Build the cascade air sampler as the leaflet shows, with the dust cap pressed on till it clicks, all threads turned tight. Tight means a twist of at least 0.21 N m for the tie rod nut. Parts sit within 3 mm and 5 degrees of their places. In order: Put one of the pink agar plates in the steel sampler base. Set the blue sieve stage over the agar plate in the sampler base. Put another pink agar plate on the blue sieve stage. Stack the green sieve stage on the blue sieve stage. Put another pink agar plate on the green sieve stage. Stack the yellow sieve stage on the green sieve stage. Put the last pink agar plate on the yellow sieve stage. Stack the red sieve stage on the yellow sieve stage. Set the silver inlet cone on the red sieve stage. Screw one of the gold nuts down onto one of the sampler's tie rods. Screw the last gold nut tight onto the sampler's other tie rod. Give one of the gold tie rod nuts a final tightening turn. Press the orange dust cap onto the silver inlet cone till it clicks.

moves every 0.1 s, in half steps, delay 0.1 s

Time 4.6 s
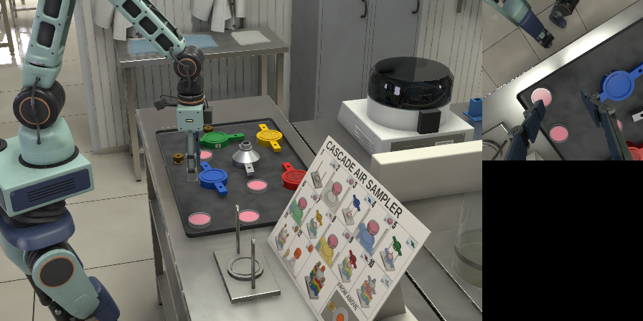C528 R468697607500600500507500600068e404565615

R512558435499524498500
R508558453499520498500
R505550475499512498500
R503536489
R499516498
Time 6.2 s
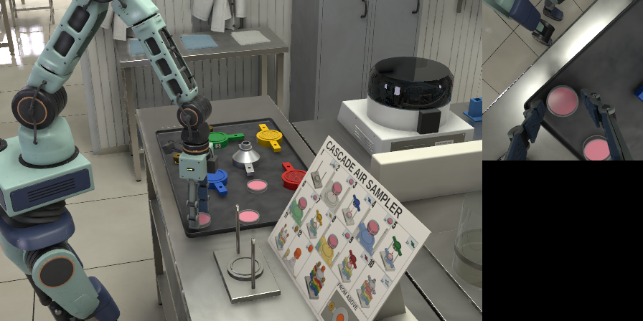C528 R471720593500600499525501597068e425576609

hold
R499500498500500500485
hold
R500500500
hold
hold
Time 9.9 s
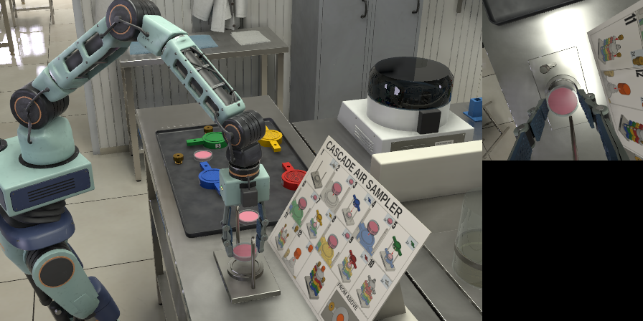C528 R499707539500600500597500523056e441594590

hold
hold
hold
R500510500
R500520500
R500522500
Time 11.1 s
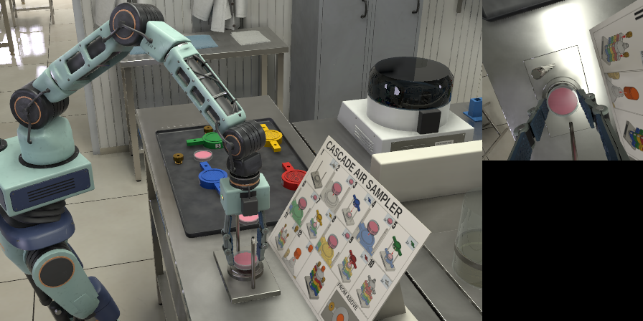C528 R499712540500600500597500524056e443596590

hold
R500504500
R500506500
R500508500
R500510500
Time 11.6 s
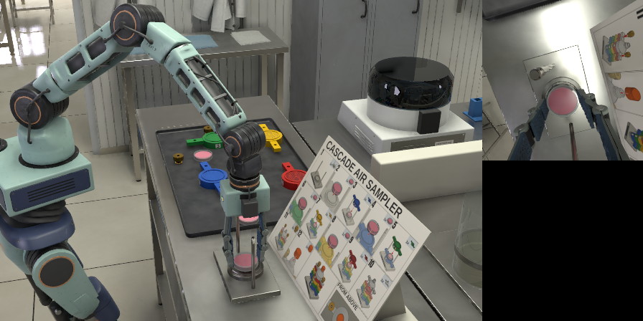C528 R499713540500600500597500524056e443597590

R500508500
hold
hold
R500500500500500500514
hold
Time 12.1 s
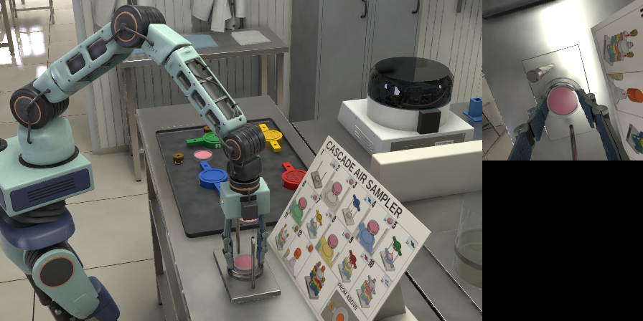C528 R499714540500600500597500524056e443598589

hold
hold
R500498500
R500482500
R499462498
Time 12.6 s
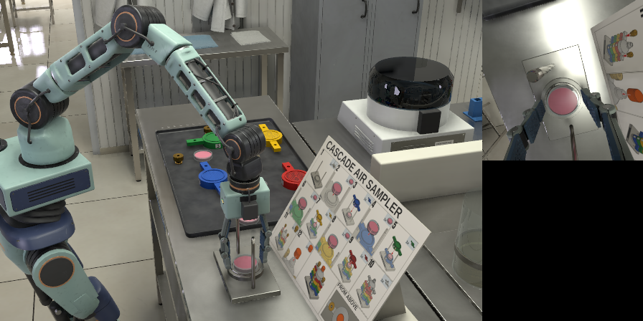C528 R499714540500600500597500524070e443598589

R500436500
R499416503
R498402505
R497398515500500500503
R492412540500500500503
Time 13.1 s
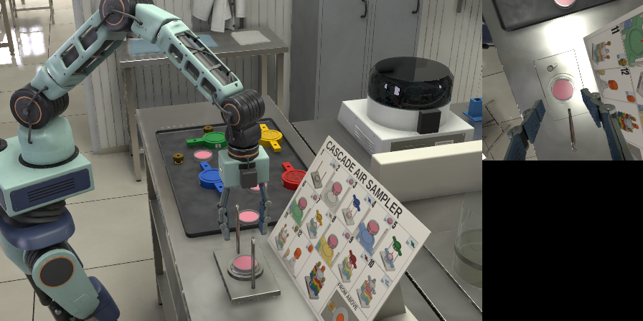C528 R499692540500600500597500524070e438590592

R486436568501502502506
R482462592
R480486600501502502506
R479500603501504502500
R478506606501504502507
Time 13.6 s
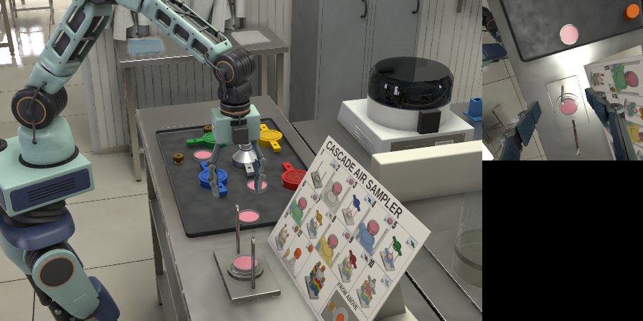C528 R495680562500600500598500522084e427577604

R478512606
R477516604500502500507
R478522601
R479526599501502502506
R481532598501502502500
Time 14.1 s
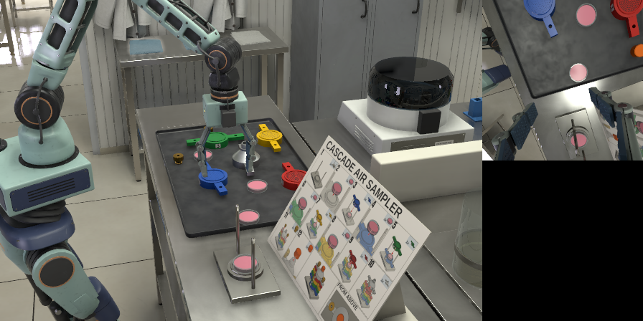C528 R489685591501600499598500519098e417571616

R480538600501502502500
R480538596500504500500
R480538596
R481538598502502499500
R481540598
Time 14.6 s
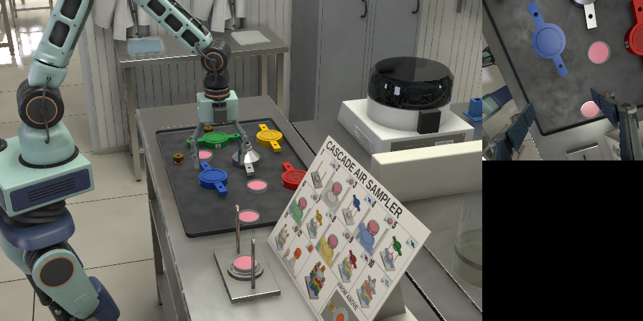C528 R484695618500600499599500517102e415570625

R481544598501502502500
R480546591501504502503
R484554574
R489560553
R495554530
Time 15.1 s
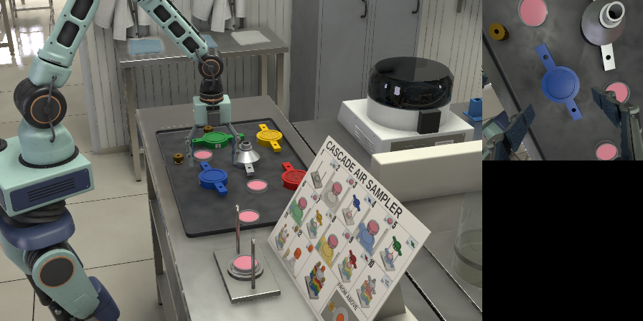C528 R479709642500600499599501514105e418574636

R498540510
R499520503
R500504500
hold
hold
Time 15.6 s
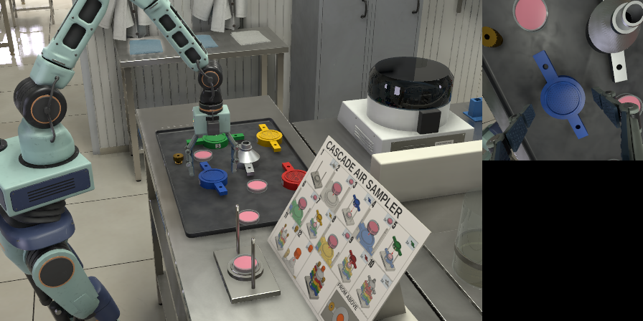C528 R478716645500600500599500515105e422578640

R500514500
R501526502
R502526504
R502518504
R499510503
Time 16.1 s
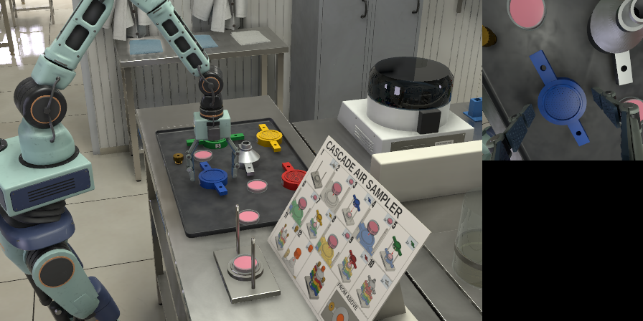C528 R479720645500600500599500515105e425580640

hold
R500500500
hold
R500500500500500500463
hold
hold
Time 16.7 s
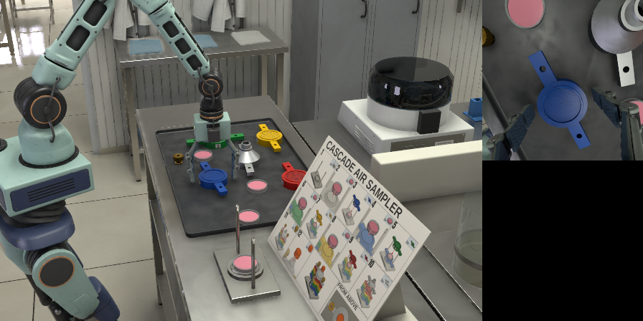C528 R478721645500600500599500515103e426581641

hold
hold
hold
R500498500
R500482500
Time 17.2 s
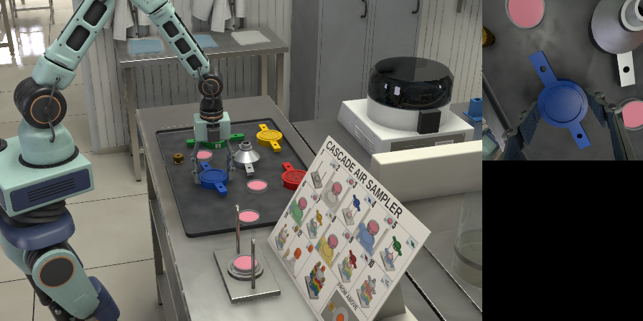C528 R478721645500600500599500515080e426581641

R500462500e477480485
R500440496
R502424483
R508424458500502500500
R511436429
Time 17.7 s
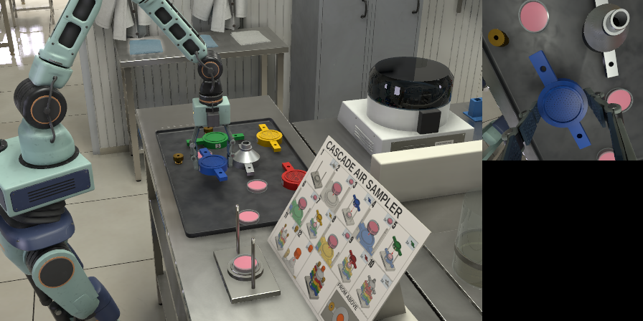C528 R479707643500600500599500515080e418575637

R513448412500502500500
R514456409500504500500
R514458409
R515458407498502501500
R514458405500504500500
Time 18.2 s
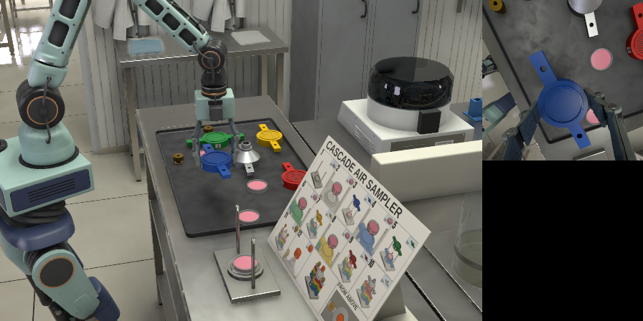C528 R482693618500600500599500512080e413570626

R515460407
R514462405499502498500
R515466402497504499500
R515474402
R516480400500502500500
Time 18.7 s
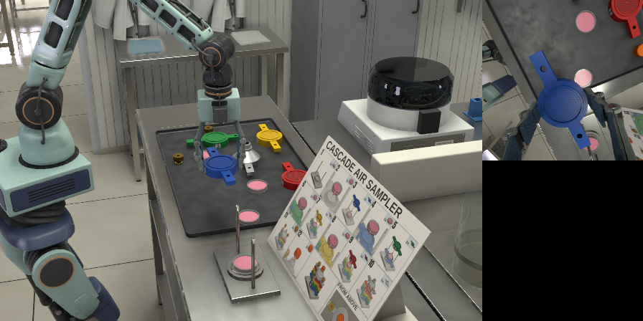C528 R486683592500600500600500509080e413569618

R517486397500504500500
R517490397
R516496400
R515498398497502499500
R516500400499504498500
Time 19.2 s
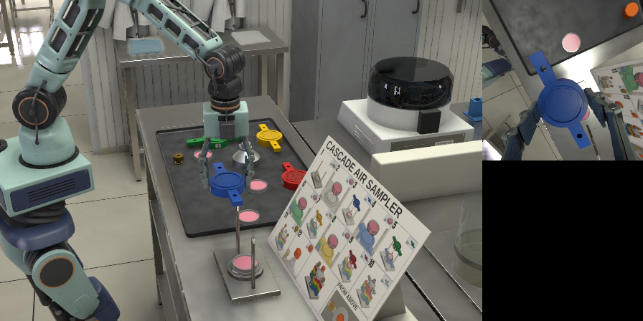C528 R490680564500600501600500507080e422574609

R516500400499504498500
R513502412
R510506432498502501500
R507510456
R504514473
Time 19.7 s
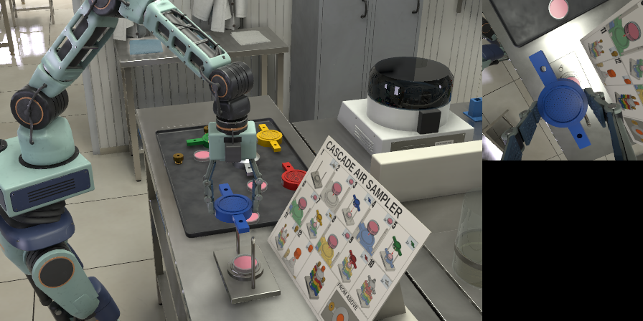C528 R493682540499600500600501504080e431583597

R501508488499500498500
hold
hold
hold
R513502504499500498500
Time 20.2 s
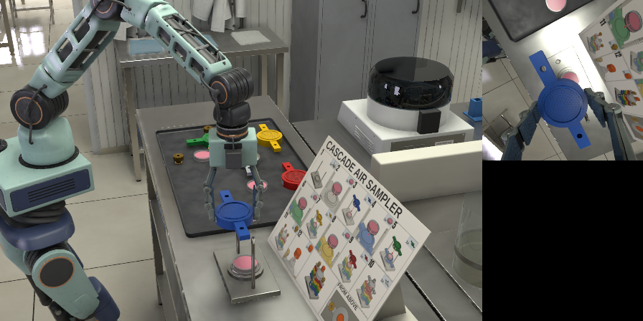C528 R493683538500600500600500504080e433584595

R526504507498500496500
R528508506498500496500
R521510505
R511506503501500497500
R503502501
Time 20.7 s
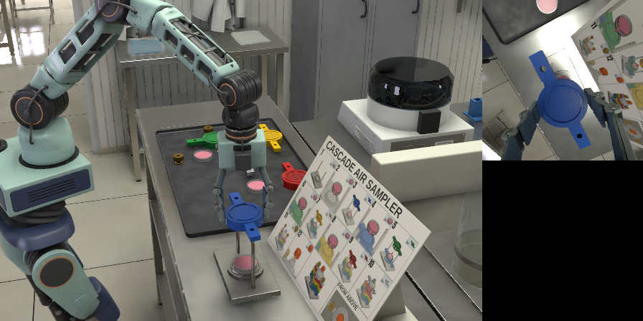C528 R499685539502600499600498504080e435586595

hold
hold
hold
R500502500
R500506500
R498510501
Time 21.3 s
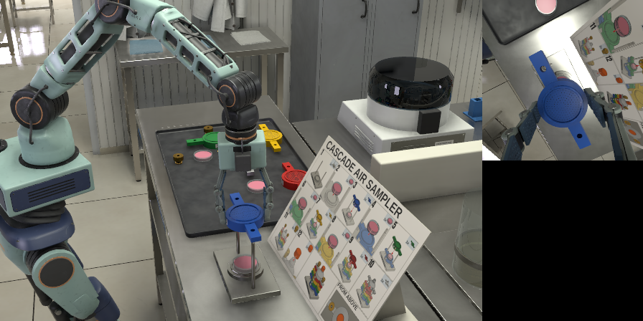C528 R499686539503600499600497504080e435586595

R498508501
R500508500
R500510500
R500510500
R498510501
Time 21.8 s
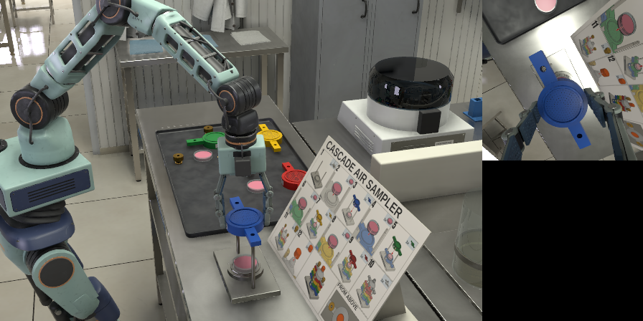C528 R499689539503600499600497504080e436587595

R498510501
R500510500499500503500
R500510500500500504500
R502512499502500504500
R502510499502500504500
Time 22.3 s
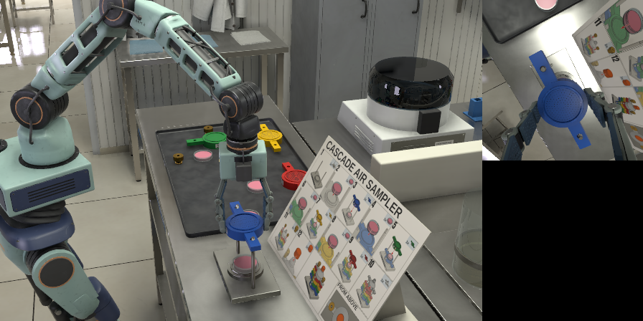C528 R499692540501600499600499504080e437589595

R500508500
R500510500501500502500
R500508500
R500510500
R500510500
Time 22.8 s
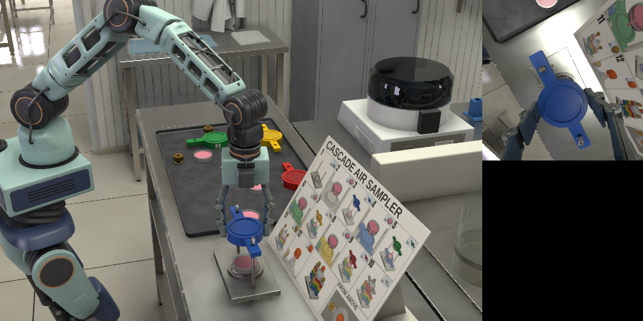C528 R499695539499600501600501504080e439591594

R500510500
R500510500
R500510500
R500510500
R500510500
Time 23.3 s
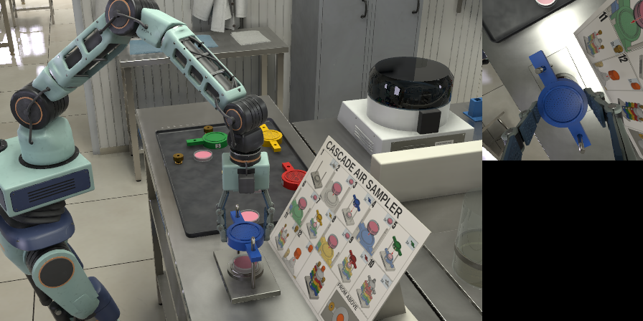C528 R499698539499600501600501504080e440592593

R500508500
R498508501
R498510501
R500510500
R500510500
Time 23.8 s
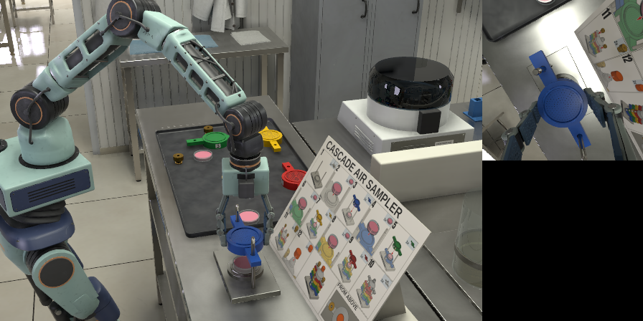C528 R499701540499600501600501504080e441593593

R500510500
R500510500
R500510500
R500510500
R500508500
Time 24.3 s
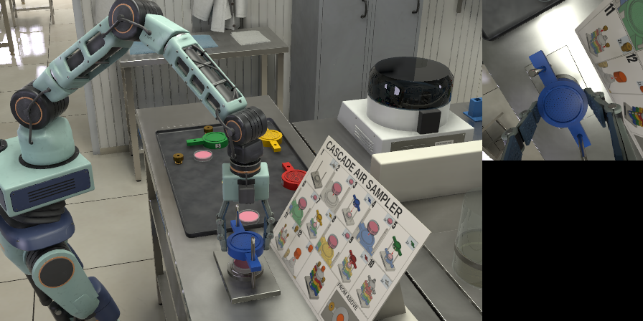C528 R499704539499600500600501504080e442595592

R500508500
R501510502
R501510502
R500510500
R500510500
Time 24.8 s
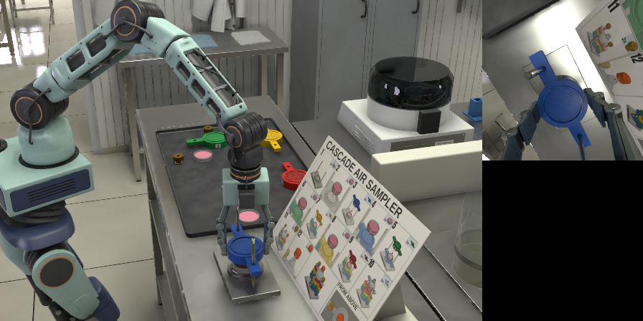C528 R499707539499600500600501504080e443596592

R500510500
R500510500
R500510500
R500510500
R500510500
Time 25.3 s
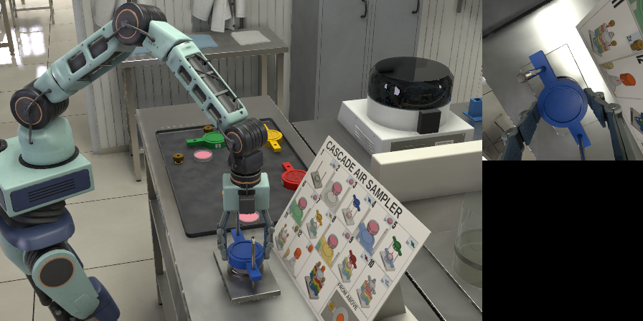C528 R499710539499600501600501504080e444597592

R500510500
R498510501
R498510501
R499510498
R499510498
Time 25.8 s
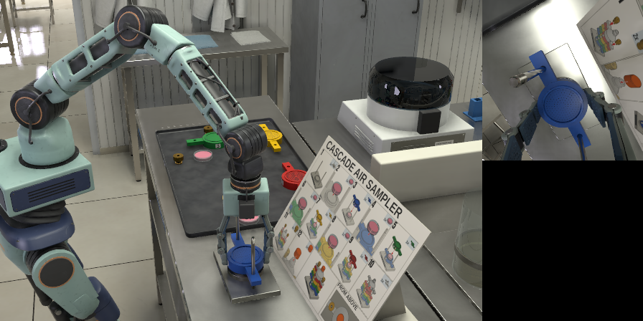C528 R499714540499600501600501504080e445599591

R500508500
R500504500
hold
hold
R500500500500500500518
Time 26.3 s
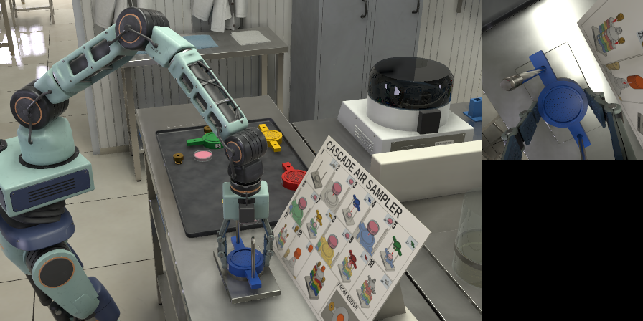C528 R499716539499600500600501504080e445600591

hold
hold
hold
R500496500
R500480500
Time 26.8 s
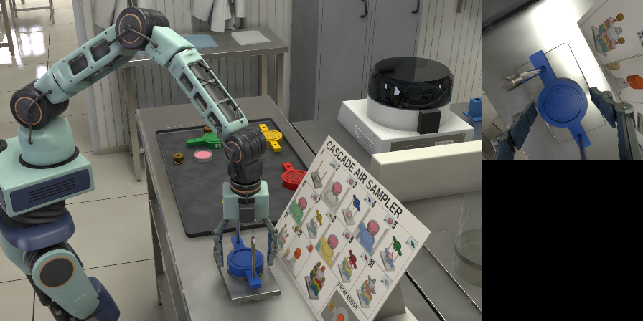C528 R499715539499600500600501504098e445599591

R500458500
R500432500
R499412503
R498400505
R498398514
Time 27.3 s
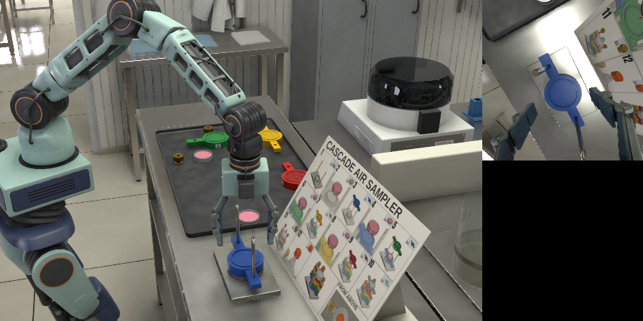C528 R499698540499600500600501504098e441593593

R492412540
R486432568501500502496
R480464589499498503500
R478488601499498503494
R476500607501498502500
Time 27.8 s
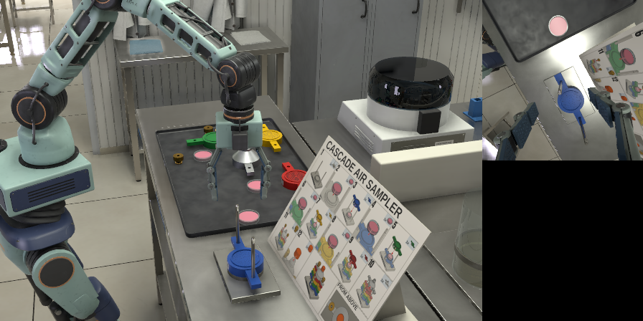C528 R496680556499600500600501505092e431581603

R477502608502498499497
R476506607500496500500
R476510607
R477514604
R479518603503498501495
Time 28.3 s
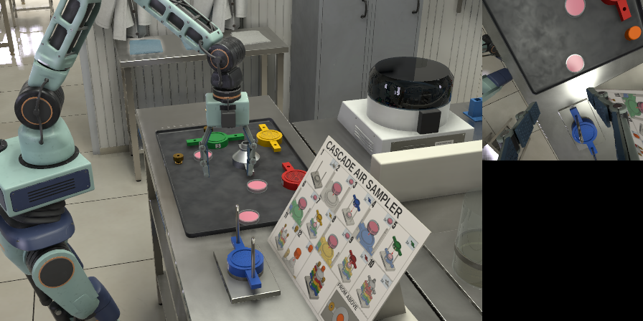C528 R490682586499600499600501507089e419572616

R479522603
R478524601500498500497
R477524604500498500500
R477524604
R478526601501498502500
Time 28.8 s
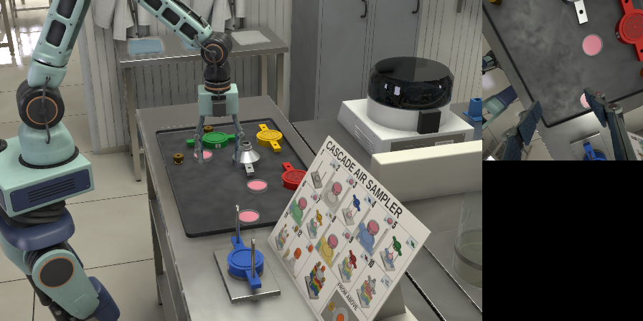C528 R484688615500600500600500509081e412569624

R478526601500496500497
R478526601
R476526602502498499500
R479524603e503506528
R478524601501498502500
